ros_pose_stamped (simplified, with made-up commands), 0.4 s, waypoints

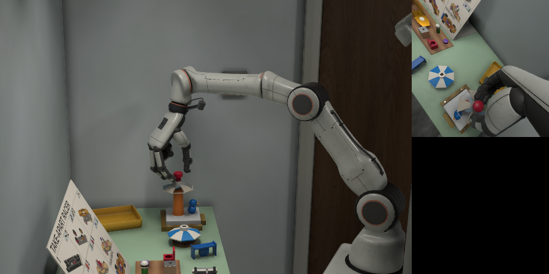R 700 -1 935, -24 -25 -94, 60 72 -35, 36, tips 21 38 176, 34 95 178, 9 95 178, -14 57 89, -30 55 83. Camera -198 1708 1581, 41 -87 -26, -90 -43 1
pose: {position: {x: 0.7003, y: -0.0015, z: 0.9353}, orientation: {x: -0.337, y: -0.925, z: 0.161, w: 0.072}}
gripper: {position: 0.0359}
thumb: {thumb_x: 0.0214, thumb_y: 0.0381, thumb_z: 0.1763}
index: {index_x: 0.0335, index_y: 0.0952, index_z: 0.1780}
middle: {middle_x: 0.0087, middle_y: 0.0953, middle_z: 0.1781}
ring: {ring_x: -0.0138, ring_y: 0.0574, ring_z: 0.0893}
little: {little_x: -0.0302, little_y: 0.0554, little_z: 0.0830}

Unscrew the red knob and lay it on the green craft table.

pose: {position: {x: 0.7013, y: -0.0023, z: 0.9350}, orientation: {x: -0.606, y: -0.776, z: 0.134, w: 0.111}}
gripper: {position: 0.0357}
thumb: {thumb_x: 0.0215, thumb_y: 0.0379, thumb_z: 0.1763}
index: {index_x: 0.0336, index_y: 0.0948, index_z: 0.1780}
middle: {middle_x: 0.0087, middle_y: 0.0954, middle_z: 0.1781}
ring: {ring_x: -0.0138, ring_y: 0.0575, ring_z: 0.0934}
little: {little_x: -0.0303, little_y: 0.0560, little_z: 0.0844}
